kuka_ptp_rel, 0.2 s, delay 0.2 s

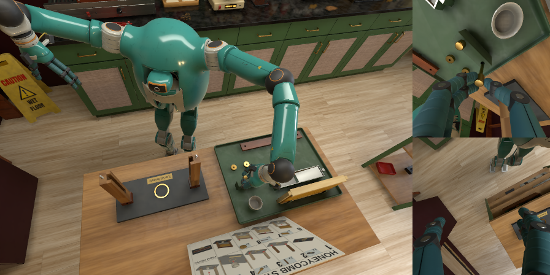R joints 109 90 -60 111 122 -112 -37, 343 -306 1207, 0 0 -100, 0 100 0, 126, tips 0 -75 146, 12 74 147, -12 74 147. L joints 107 76 -118 63 -44 86 -24, 479 444 987, -20 -26 -95, 93 -36 -10, 8, tips 0 12 145, 12 -14 147, -12 -11 147. Torso joints 476. Base. Camera 794 301 1742, -53 -5 -85, -19 98 6

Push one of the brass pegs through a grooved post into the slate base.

R: PTP_REL {A1 -0.16, A2 -0.12, A3 -0.11, A4 -0.04, A5 -0.08, A6 0.10, A7 -0.03}
L: PTP_REL {A1 6.25, A2 3.86, A3 -1.51, A4 16.91, A5 -8.43, A6 -8.66, A7 9.24}
L: GRIP(0.0)
L: SET_thumb({thumb_x 0.0, thumb_y -0.8, thumb_z -0.9})
L: SET_index({index_x 0.0, index_y 0.8, index_z -0.7})
L: SET_middle({middle_x 0.0, middle_y 0.8, middle_z -0.8})
